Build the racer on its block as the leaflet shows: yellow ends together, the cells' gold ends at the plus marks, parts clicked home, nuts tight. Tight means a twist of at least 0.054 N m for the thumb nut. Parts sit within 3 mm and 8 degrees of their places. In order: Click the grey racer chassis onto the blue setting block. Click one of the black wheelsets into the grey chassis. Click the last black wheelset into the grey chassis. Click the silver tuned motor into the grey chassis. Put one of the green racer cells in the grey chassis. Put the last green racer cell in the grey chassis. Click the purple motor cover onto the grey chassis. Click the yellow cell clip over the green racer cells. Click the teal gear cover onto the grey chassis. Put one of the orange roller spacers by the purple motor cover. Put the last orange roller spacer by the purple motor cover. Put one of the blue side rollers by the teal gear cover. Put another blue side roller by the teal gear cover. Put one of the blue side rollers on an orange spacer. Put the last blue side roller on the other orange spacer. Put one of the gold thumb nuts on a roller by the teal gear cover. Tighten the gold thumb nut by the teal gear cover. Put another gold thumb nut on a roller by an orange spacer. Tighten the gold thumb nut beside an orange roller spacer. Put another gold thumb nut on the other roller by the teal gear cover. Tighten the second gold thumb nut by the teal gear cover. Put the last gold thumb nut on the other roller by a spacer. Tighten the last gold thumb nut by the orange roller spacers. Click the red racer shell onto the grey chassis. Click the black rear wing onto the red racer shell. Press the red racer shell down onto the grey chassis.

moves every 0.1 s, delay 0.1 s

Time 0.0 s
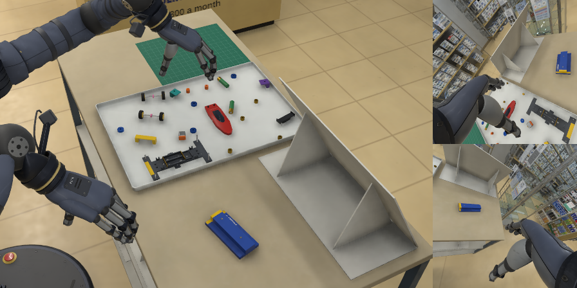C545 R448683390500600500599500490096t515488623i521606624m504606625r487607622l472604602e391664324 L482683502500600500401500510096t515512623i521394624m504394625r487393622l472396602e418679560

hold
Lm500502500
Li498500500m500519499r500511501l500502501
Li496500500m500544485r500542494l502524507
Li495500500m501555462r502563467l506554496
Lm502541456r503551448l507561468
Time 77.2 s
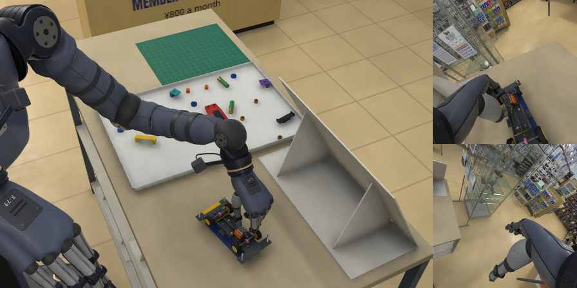C545 R453633337500600500590500457096t515488623i521606624m504606625r487607622l472604602e377615294 L516737427488599490436500577006t516467624i516437625m506455563r490457556l478458551e444707494

L500503501
L501502501
L501501501502500498500
L500500500503500496500
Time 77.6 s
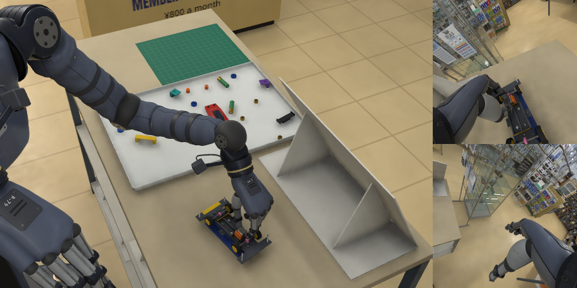C545 R453633337500600500590500457096t515488623i521606624m504606625r487607622l472604602e377615294 L516738427489599491436500577005t516466624i516437625m506455563r490457556l478458551e444707494

L499500499504500495500
L499500499504500496500
L499500499502500498500
hold
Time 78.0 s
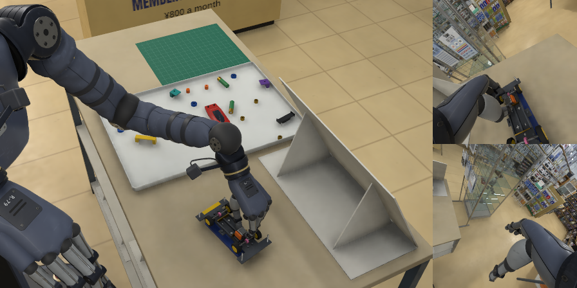C545 R453633337500600500590500457096t515488623i521606624m504606625r487607622l472604602e377615294 L516738427495600495436500577005t516467624i516437625m506455563r490457556l478458551e443707495

hold
Lt501494498i501507498
Lt500501500i500501500
Lt500501500i500498500
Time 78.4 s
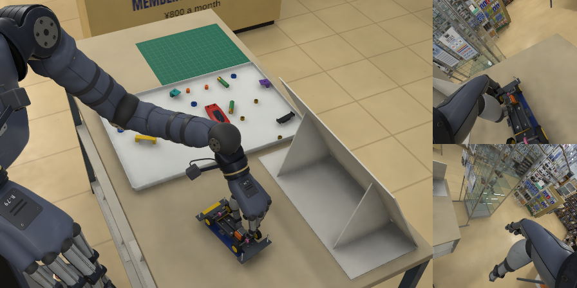C545 R453633337500600500590500457096t515488623i521606624m504606625r487607622l472604602e377615294 L516738427495600495436500577007t516468624i516436625m506455563r490457556l478458551e443707495

Lt500502500i500497500
Lt500503500i500496500
Lt500503500i500496500
Lt500503500i500496500
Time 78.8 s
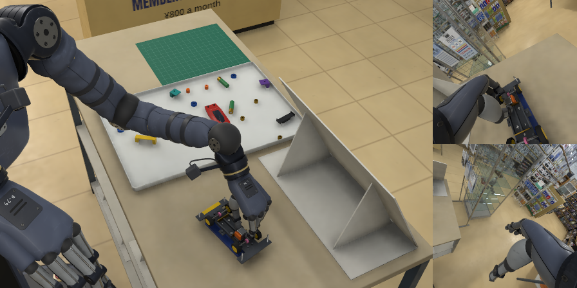C545 R453633337500600500591500457096t515488623i521606624m504606625r487607622l472604602e377615294 L516738427495600495436500577011t516471624i516434625m506455563r490457556l478458551e443707495

L500500500i500496500
Li500495501
hold
L500497499501500499500
L499491498i499495501
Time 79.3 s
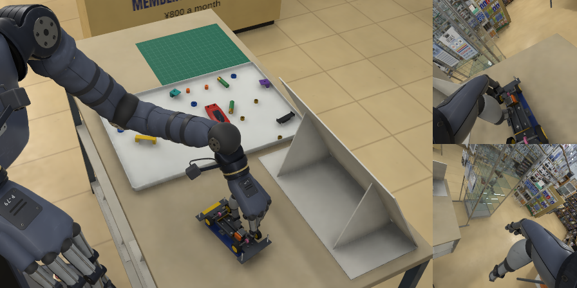C545 R453633337500600500591500457096t515488623i521606624m504606625r487607622l472604602e377615294 L516738427495600495436500577013t516472624i516433625m506455563r490457556l478458551e443707495

L497490496502500498500t499496500i498503500m500501511r500503510l501503508
L496494495503500496500
L496498496503500496500i500507499
Lt500497500i501506500l500500502
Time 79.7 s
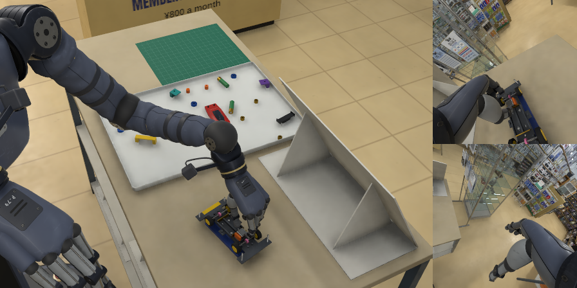C545 R453633337500600500590500457096t515488623i521606624m504606625r487607622l472604602e377615294 L515735425499600499436500577009t515469624i515434626m507457573r490460565l479461558e443707494

L499502499t500497500i501505500
L500506500t500497500i500504500
L500508500t500497500i500505500
L500508500t500497500i500505500
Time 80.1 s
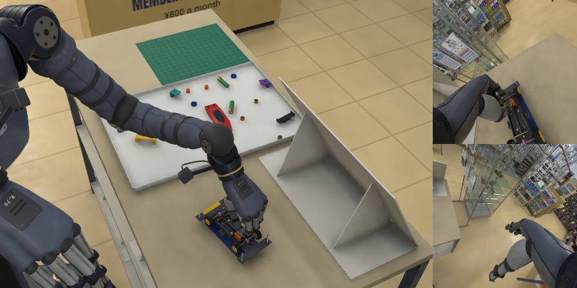C545 R453633337500600500590500457096t515488623i521606624m504606625r487607622l472604602e377615294 L515736425500600500436500577003t515466624i516440625m507456574r490460566l479461559e442708494

L499509501t500496500i500499500
L499512501t500495500
L500513501t500494500
Lt500496500
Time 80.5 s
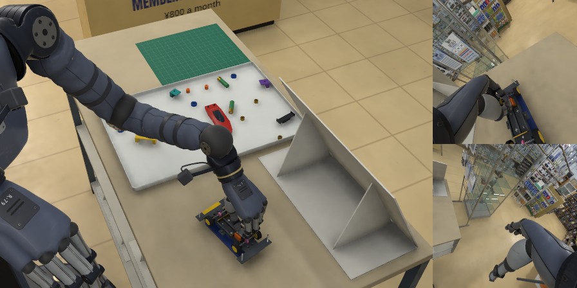C545 R452633337500600500591500457096t515488623i521606624m504606625r487607622l472604602e377615294 L515737425501600499436501577002t515465625i515439626m507456574r490460566l479461559e442708494

Lt501494498i501506499
L501513500t501492497i501509498m500500498r500500498l500499498
Lm500500497r500500497
L500507501m500500497l501500497
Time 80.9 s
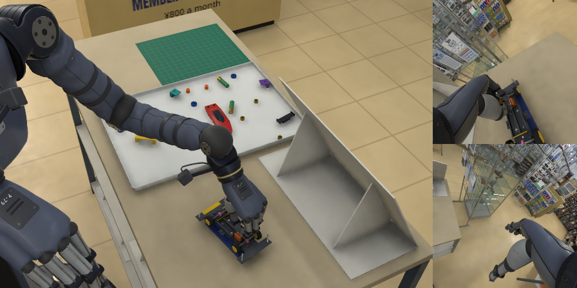C545 R452633337500600500591500457096t515488623i521606624m504606625r487607622l472604602e377615294 L515737425501600499436501577001t515465624i516441625m507456572r490460564l478461558e442708494

L500497501m500500497r500500497l501499498
L500487509501499501500t501494498i501506498r500500499e501499503
L500478524500496500500t500502500i500499500m500500501r500500501l500500501
L498479540500493500500t500510501i499492501m500501503r500500502
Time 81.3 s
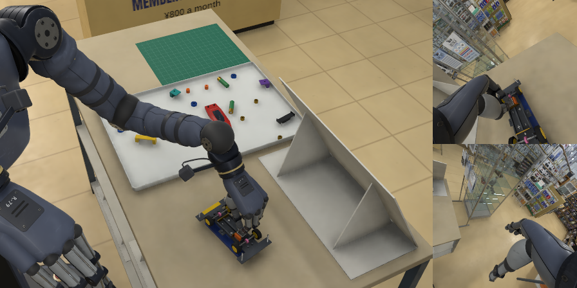C545 R453634336500600500590500457096t515488623i521606624m504606625r487607622l472604602e377615294 L515732429500600500434500575000t516459623i516445624m507456570r490460562l479460556e442707497

L497488550500491500500t500512501i499490501m500501504r500500502
L498496555500490500500m500500502r500500502l500500502
L500498556500490501500m500500502r500500502
L500498556500489501500
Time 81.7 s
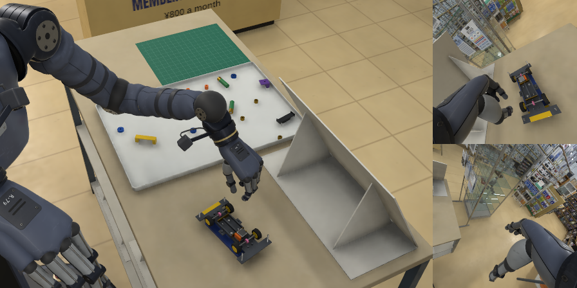C545 R453633337500600500591500457096t515488623i521606624m504606625r487607622l472604602e377615294 L514728452500600500424500565010t515471624i515436625m507457574r490460565l479461559e434704511

L499499556500489500500r500500501l500500501e477494524
L498500556501490500500e476494521
L498501556501490500500e478493519
L498503555500490500500
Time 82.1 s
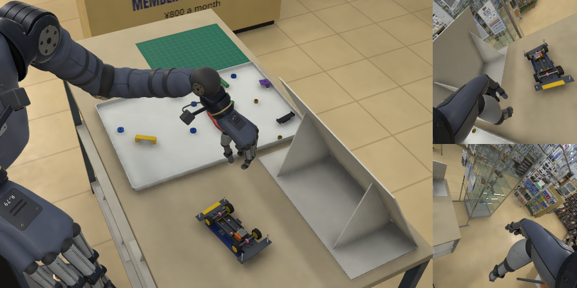C545 R453633337500600500590500457096t515488623i521606624m504606625r487607622l472604602e377615294 L514728477500600500415500552010t516471624i515435625m507457575r490460566l478461560e424701521

L499505555500490500500
L499505556501490500500
L499506556501490500500
L498507555500489500500
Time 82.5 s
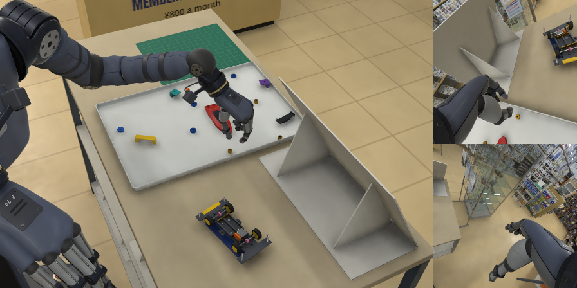C545 R453633337500600500590500457096t515488623i521606624m504606625r487607622l472604602e377615294 L513730501500600500408500538010t516471624i515435625m507457575r490460566l478461560e416699527

L498507555500489501500
L499507555501490501500
L499508556501490500500
L499509554501490500500
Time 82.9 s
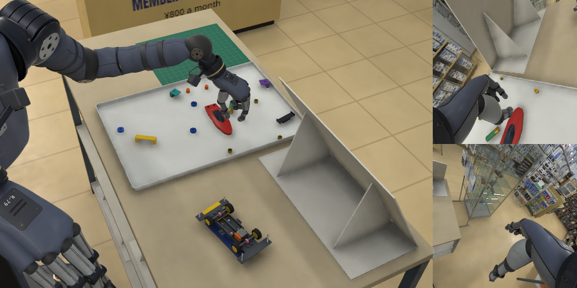C545 R453633337500600500590500457096t515488623i521606624m504606625r487607622l472604602e377615294 L513733525500600499403500523010t516471624i515435625m507457575r490460566l478461560e412696530

L499508552501490500500
L499507545500492500500
L499506533500494500500
L499503520501496500500
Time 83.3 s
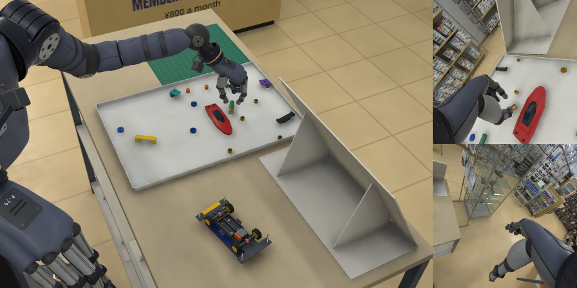C545 R453633337500600500590500457096t515488623i521606624m504606625r487607622l472604602e377615294 L512737544499600499401500512010t516471624i515435625m507457575r490460566l478461560e412694532

L500501508
hold
hold
hold
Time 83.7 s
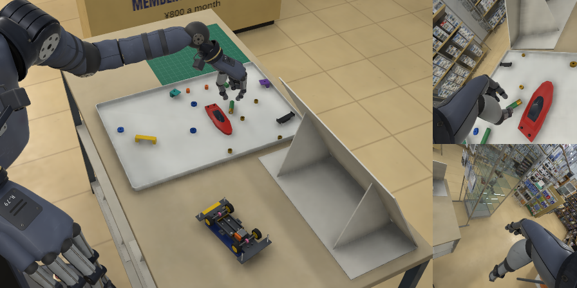C545 R453633337500600500590500457096t515488623i521606624m504606625r487607622l472604602e377615294 L512737546500600500401500510010t516471624i515435625m507457575r490460566l478461560e412694532

hold
L500506500
L500512500500499500500
L499514500
L499513500500499499500
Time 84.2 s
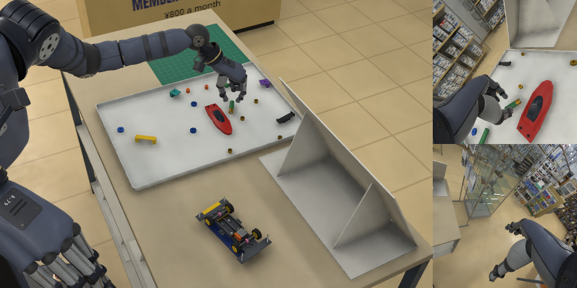C545 R453633337500600500590500457096t515488623i521606624m504606625r487607622l472604602e377615294 L512740546499600500400499509010t516471624i515435625m507457575r490460566l478461560e412695531

L500512500
L500511500
L500507500
hold
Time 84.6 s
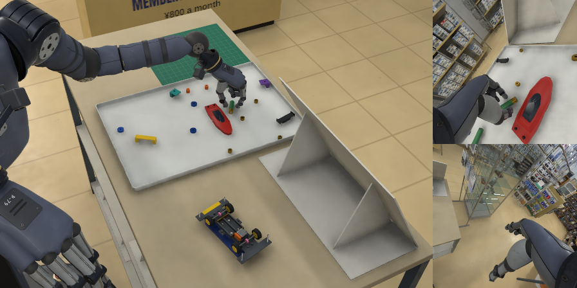C545 R453633337500600500590500457096t515488623i521606624m504606625r487607622l472604602e377615294 L512745546500600500400500509010t516471624i515435625m507457575r490460566l478461560e412696530

hold
Lt500497500i500503500
Li500504500
hold
Lt499497500i500504500
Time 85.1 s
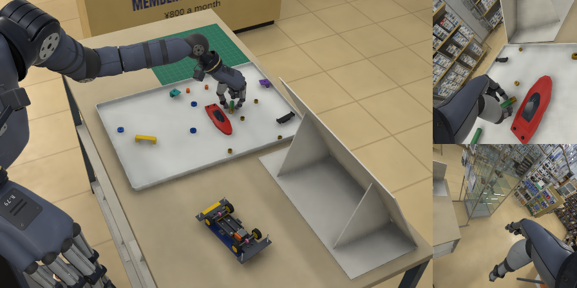C545 R453633337500600500590500457096t515488623i521606624m504606625r487607622l472604602e377615294 L512745546500600500400500509006t516469624i516439625m507457575r490460566l478461560e412696530

Li500504500
Li500504500
Lt500501500i500501500
Lt501496499i501504498m500500499r500500499l501500499
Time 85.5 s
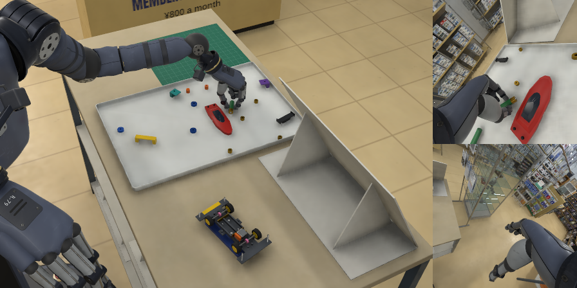C545 R453633337500600500590500457096t515488623i521606624m504606625r487607622l472604602e377615294 L512745546500600500400500509004t515468624i516441626m507457575r490460566l478461560e412696530

Lt501492498i501508497m500500497r500500497l501500497
Lt501489497i501510497
Lm500500497r500500497
Lt501489497m500500497r500500497l500500498
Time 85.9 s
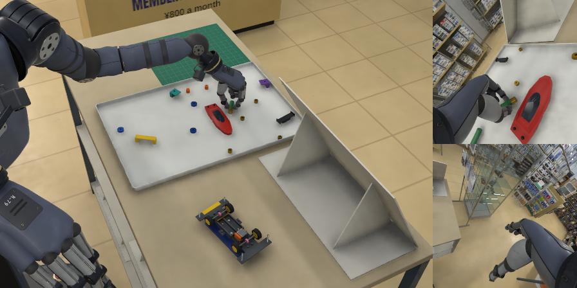C545 R453633337500600500590500457096t515488623i521606624m504606625r487607622l472604602e377615294 L512745546500600500400500509002t515467624i516443625m507457572r490460563l479461557e412696530

Li502509497m500500497l501500498
Lm500500497r500500497l501499498
Lm500500497r500500497l500499498
L500499500
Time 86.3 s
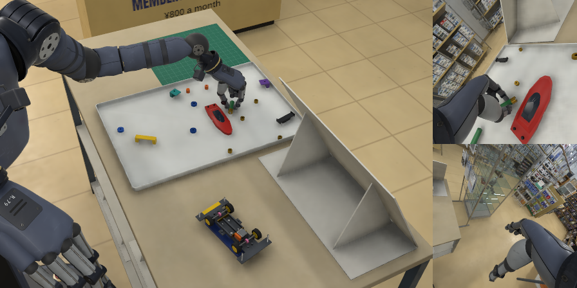C545 R453633337500600500590500457096t515488623i521606624m504606625r487607622l472604602e377615294 L512745546500600500400500509002t515466624i517442625m507456568r490460560l479460554e412696530

L500491500i501510496m500500497r500499497l500500498
L500482498
L499473489500498500500m500500497l500499498
L499468478500495500500e496502499
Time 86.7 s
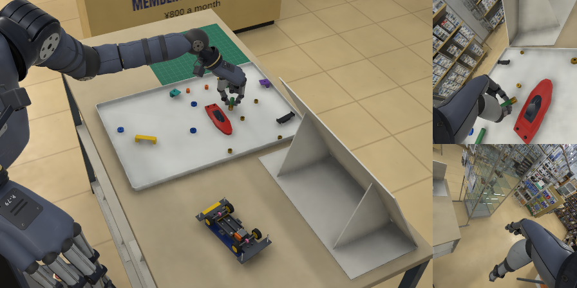C545 R453633337500600500590500457096t515488623i521606624m504606625r487607622l472604602e377615294 L512738544500600500400500508001t515466624i516443625m507456565r490459557l479459552e411695531

L498468467500493501500m500499498r499499499e497506495
L498470458500492501500
L498472454500492500500
L499473455500492500500i501509497r500498499
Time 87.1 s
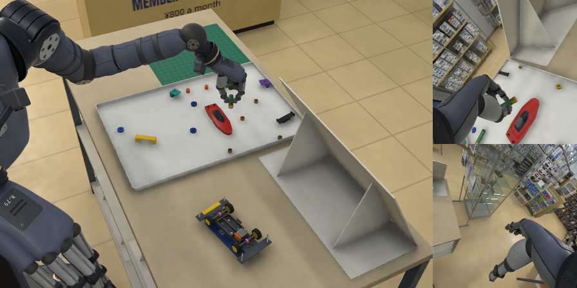C545 R453633337500600500590500457096t515488623i521606624m504606625r487607622l472604602e377615294 L511725528500600501400500496002t515466624i516443625m507455563r490458556l478459551e410698528

L498474455499491500500
L498475454499491500500
L498479451500491501500
L498484450500491501500
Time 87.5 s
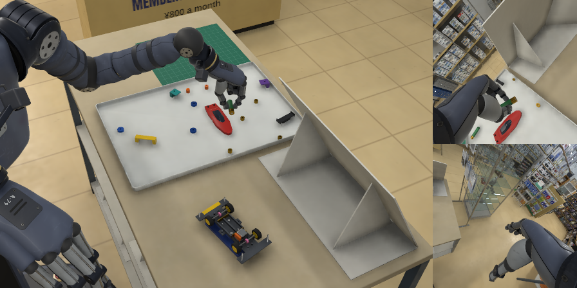C545 R453633337500600500590500457096t515488623i521606624m504606625r487607622l472604602e377615294 L510715507500600500402500483002t515466624i516443625m507455563r490457556l478459551e417701524

L498490449500491500500
L498495448499490500500
L498499447499490500500
L498503447500490501500
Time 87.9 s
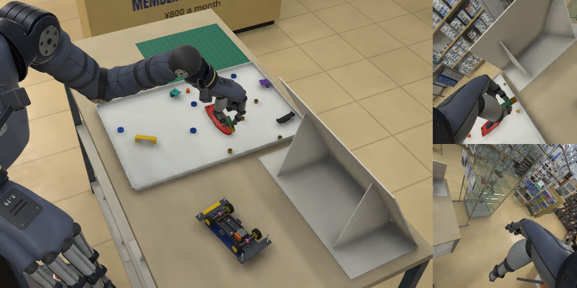C545 R453633337500600500590500457096t515488623i521606624m504606625r487607622l472604602e377615294 L509712485501600500405500468002t515466624i516443625m507455563r490457556l478459551e427705514

L498507447500491501500
L498510448500491500500
L498513449500491500500
L498515450499491500500
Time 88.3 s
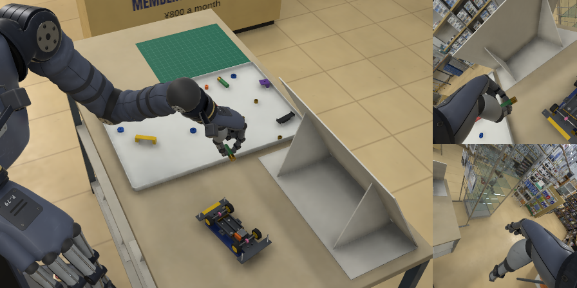C545 R453633337500600500590500457096t515488623i521606624m504606625r487607622l472604602e377615294 L508716463500600500411500455002t515466624i516443625m507455563r490457556l478459551e435710497

L498518450499491500500
L497519451500491500500
L498520453500491500500
L498519457500492500500
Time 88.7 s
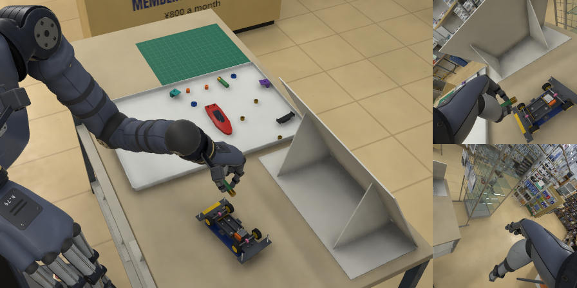C545 R453633337500600500590500457096t515488623i521606624m504606625r487607622l472604602e377615294 L508724441500600500418500443002t515466624i516443625m507455563r490457556l478459551e437713479

L498515467500494500500
L499511478500496500500e502499483
L499506489499498500500
hold
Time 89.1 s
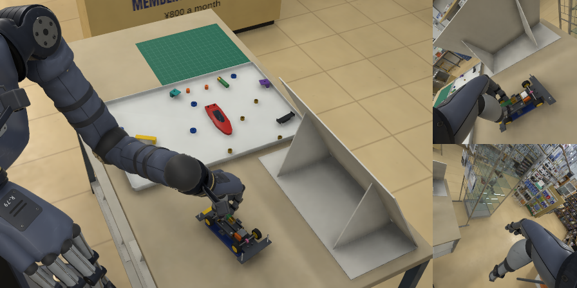C545 R453633336500600500590500457096t515488623i521606624m504606625r487607622l472604602e377615294 L507729431500600500422500437002t515466624i516443625m507455563r490457556l478459551e437713471

hold
L500500500500500500500
L500500500
hold
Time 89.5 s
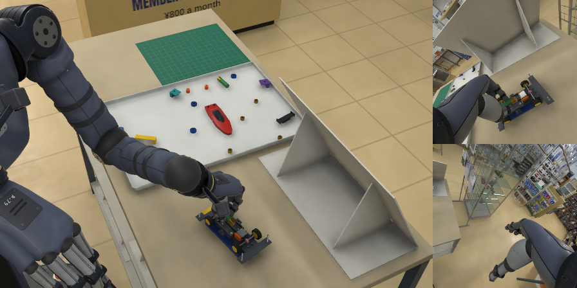C545 R453633337500600500590500457096t515488623i521606624m504606625r487607622l472604602e377615294 L507729430500600500422500437002t515466624i516443625m507455563r490457556l478459551e437713470

L500502501499500499500
L499504502497499497500
L499506502495499496500
L499507502495499496500
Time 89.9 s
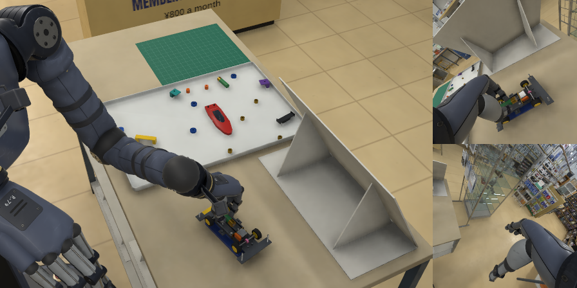C545 R453633337500600500590500457096t515488623i521606624m504606625r487607622l472604602e377615294 L507731431504600496423500437002t515466624i516443625m507455563r490457556l478459551e435714472

L499507502495499496500
L499507502494499496500
L499507502494499496500t502489497i501509497
L499508502496499496500
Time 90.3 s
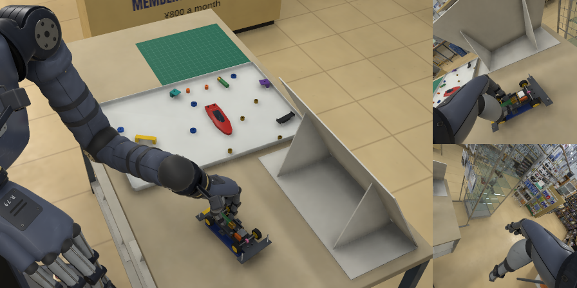C545 R453633337500600500590500457096t515488623i521606624m504606625r487607622l472604602e377615294 L507734431509599488424499436002t515466624i516443625m507455563r490457556l478459551e429716475

L500509501497499497500e495501510
L500509501e500499511
L500506501
hold
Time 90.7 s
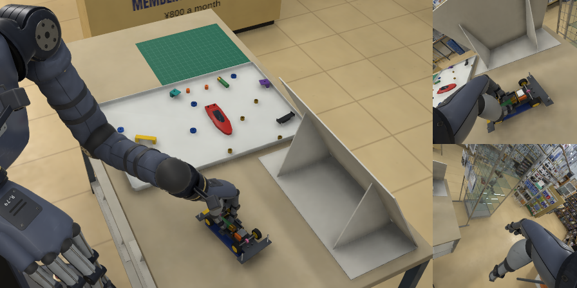C545 R453633337500600500590500457096t515488623i521606624m504606625r487607622l472604602e377615294 L507737432512598485424500435002t516466624i516442625m507455563r490457556l478459551e428716478

L499500500
hold
Lt501493498i501507498
Lt500498499i500502499e502499504
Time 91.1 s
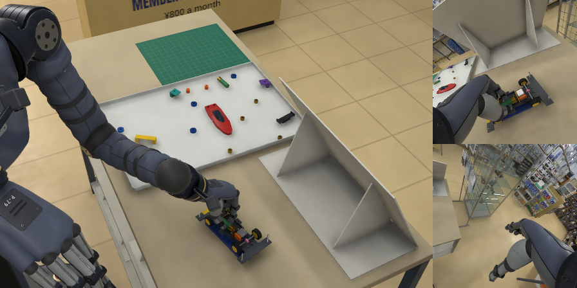C545 R453633337500600500590500457096t515488623i521606624m504606625r487607622l472604602e377615294 L507737432512598485424499435002t516466624i516442625m507455563r490457556l478459551e428716478

Lt500501500i500499500
Lt500502500i500498500
Lt500504500i499495500m500500501r500501501l500500501
Li499495500m500500504r500502504l500500503
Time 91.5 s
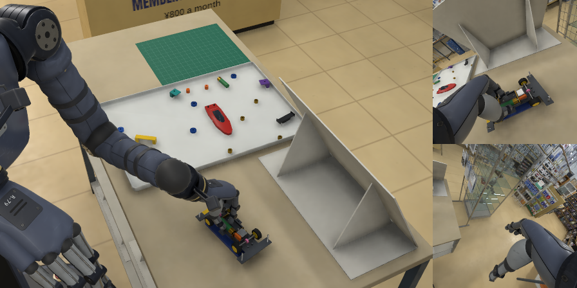C545 R453633337500600500590500457096t515488623i521606624m504606625r487607622l472604602e377615294 L507737432512598485424499435005t516468624i516440625m507455563r490457556l478459551e429716479

Lm500501504l500501503
Lm499501507r500501506l501502505
Lt499501500m499500504l500501503
Lm499499504l500500503
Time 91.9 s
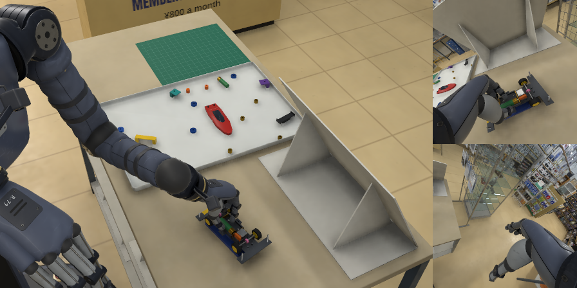C545 R453633337500600500590500457096t515488623i521606624m504606625r487607622l472604602e377615294 L507737432512598485424499435008t516470624i515436625m506457570r490459562l478460556e429716479

Lm500500502r500500502l500500502
Lm500500502r500500502
Lm500500502r500500502
L500498500m500500502r500500502l501500501
L500490500m500500502e506498502
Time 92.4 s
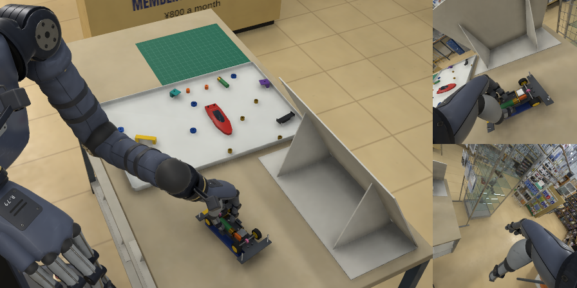C545 R453633337500600500590500457096t515488623i521606624m504606625r487607622l472604602e377615294 L507737432512598485424499435009t515470624i515436625m506456573r490459565l478460558e429716479

L500480502t500503500i500496500r500501501
L500475515501501501500l500501501
L500476530502501502500i500497500
L500485544503501502500
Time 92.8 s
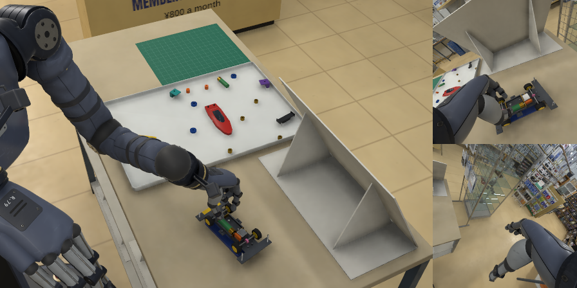C545 R453633336500600500590500457096t515488623i521606624m504606625r487607622l472604602e377615294 L507728438511598486424500436013t515473624i515433625m506456574r490460566l479461560e432714483

L500495553503501502500
L500500556503501503500e491494541
L500500556504501503500e490491541
L500500555504501502500e488489539
